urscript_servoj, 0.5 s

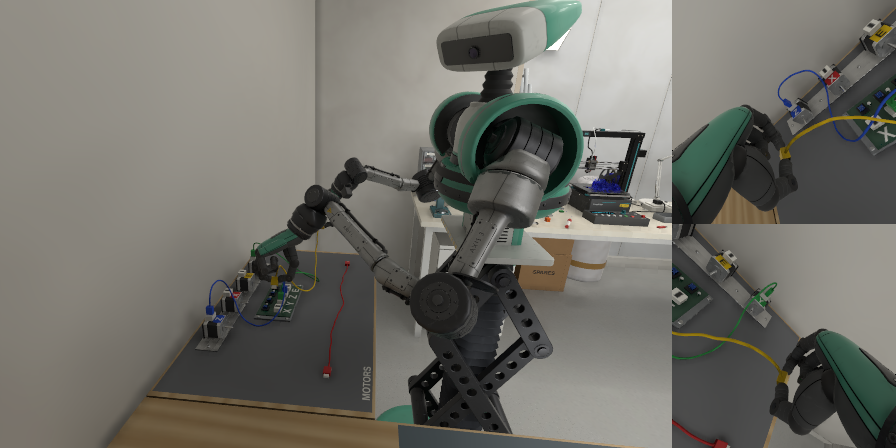R joints 8 43 -24 128 14 -86 36, 419 -230 140, 0 -18 -98, 100 0 0, 5, tips 18 33 106, 18 60 108, 7 45 63, -11 43 56, -22 42 51. L joints 25 31 -36 116 9 -91 37, 472 163 146, 0 19 -98, -100 0 0, 5, tips 17 -33 106, 18 -60 108, 6 -45 63, -10 -42 56, -22 -42 51. Torso joints 381. Base. Camera 269 892 562, 9 -94 -34, -99 -10 2
servoj([0.1426, 0.7538, -0.4126, 2.2346, 0.2396, -1.5067, 0.6225]) # right
rq_move(243) # right
set_thumb([0.018, 0.033, 0.106]) # right
set_index([0.018, 0.060, 0.108]) # right
set_middle([0.007, 0.045, 0.063]) # right
set_ring([-0.011, 0.043, 0.056]) # right
set_little([-0.022, 0.042, 0.051]) # right
servoj([0.4282, 0.5385, -0.6307, 2.0171, 0.1516, -1.5900, 0.6374]) # left
rq_move(243) # left
set_thumb([0.017, -0.033, 0.106]) # left
set_index([0.018, -0.060, 0.108]) # left
set_middle([0.006, -0.045, 0.063]) # left
set_ring([-0.010, -0.042, 0.056]) # left
set_little([-0.022, -0.042, 0.051]) # left
set_torso([0.381])
set_base([0.000, 0.000, 0.0000])

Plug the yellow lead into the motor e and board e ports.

servoj([0.1367, 0.6304, -0.3170, 2.1331, 0.4416, -1.3235, 0.6520]) # right
rq_move(254) # right
set_thumb([0.018, 0.035, 0.105]) # right
set_index([0.019, 0.056, 0.106]) # right
set_little([-0.021, 0.042, 0.052]) # right
servoj([0.4707, 0.3884, -0.5092, 1.8087, 0.3463, -1.3558, 0.6516]) # left
rq_move(255) # left
set_thumb([0.018, -0.041, 0.102]) # left
set_index([0.020, -0.050, 0.103]) # left
set_middle([0.006, -0.044, 0.063]) # left
set_ring([-0.011, -0.043, 0.056]) # left
set_little([-0.022, -0.041, 0.052]) # left
